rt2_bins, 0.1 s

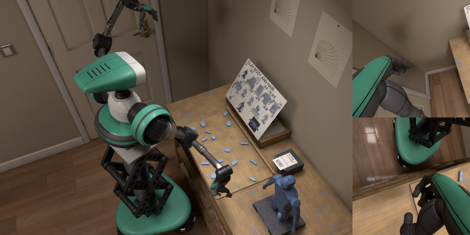R 151 -550 116, 21 -46 -86, -23 83 -50, 20, tips 17 22 106, 17 71 108, 7 44 74, -10 40 66, -21 39 59. L 431 306 629, 0 0 -100, -100 0 0, 96, tips 15 12 123, 21 -106 124, 4 -106 125, -13 -107 122, -28 -104 102. Base. Camera -476 -1078 1633, 40 54 -74, 74 -66 -9

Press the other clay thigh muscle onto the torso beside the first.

0 128 128 128 128 128 128 202 128 128 128 128 128 128 128 128 128 128 128 128 128 128 128 128 128 128 128 128 128 0 128 128 128 128 128 128 128 128 128 128 128 128 128 128 128 126 127 130
